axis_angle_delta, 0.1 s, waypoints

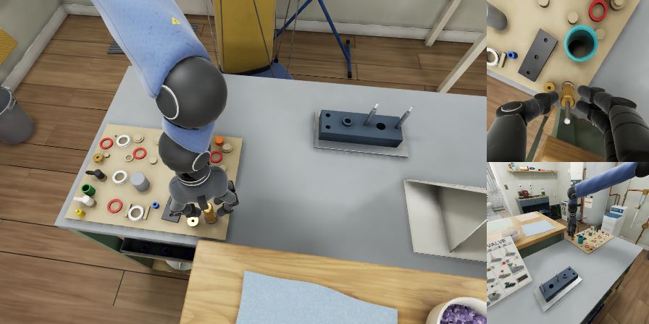R 973 -391 81, 0 0 -100, -1 100 0, 32, tips 0 -28 177, 15 26 178, -15 26 178. Base. Camera 1214 -357 704, -47 11 -88, 26 96 -2

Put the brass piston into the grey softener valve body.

position: 0.0 -0.1 0.1; rotation: 0.35 0.17 -0.92 0.7; gripper: 2.2; thumb: 0.0 0.4 0.0; index: 0.0 -0.5 0.0; middle: 0.0 -0.5 0.0
base: 0.0 0.0 0.0
